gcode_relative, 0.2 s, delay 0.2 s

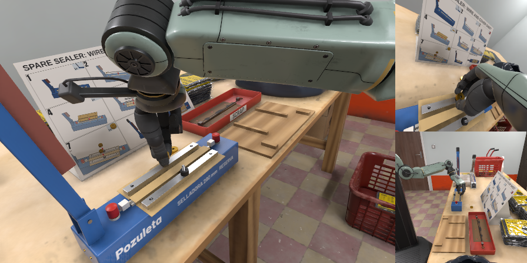R 112 603 96, 0 1 -100, 93 38 0, 13, tips 14 40 148, 31 69 149, 7 74 150, -14 52 67. Base. Camera -238 406 352, 83 28 -48, 27 -96 -9

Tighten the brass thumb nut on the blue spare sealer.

G91 G1 X0.0 Y0.0 Z0.0 A0.0 B-0.1 C-0.5 S0.2
